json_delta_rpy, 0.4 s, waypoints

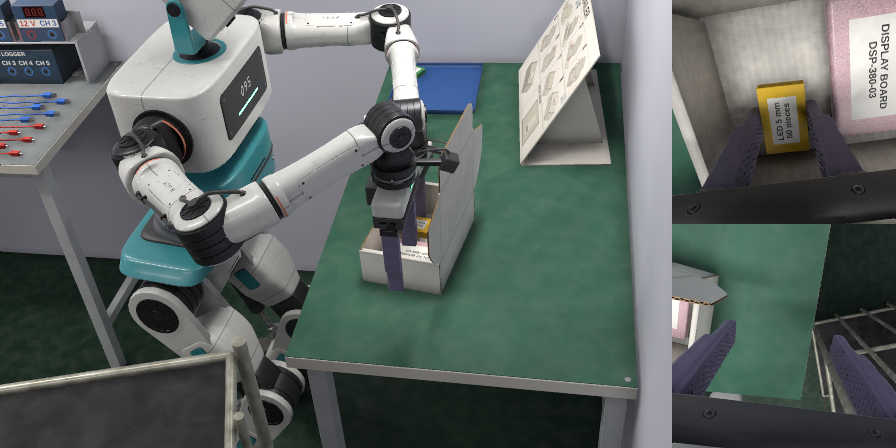R 506 -273 190, 0 0 -100, 3 -100 0, 100. L 449 32 18, 0 0 -100, -11 -99 0, 45. Base. Camera 814 -1303 1118, -29 73 -61, 95 28 -12

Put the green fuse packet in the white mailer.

{"right": {"position": {"x": 0.5, "y": -0.1, "z": 0.3}, "rotation": {"roll": -0.1, "pitch": -0.1, "yaw": -0.1}}, "left": {"position": {"x": 0.5, "y": 0.1, "z": 0.4}, "rotation": {"roll": 0.3, "pitch": -0.2, "yaw": 0.5}, "grip": 0.43}, "base": {"forward": -0.4, "left": -0.1, "turn_left": 0.0}}
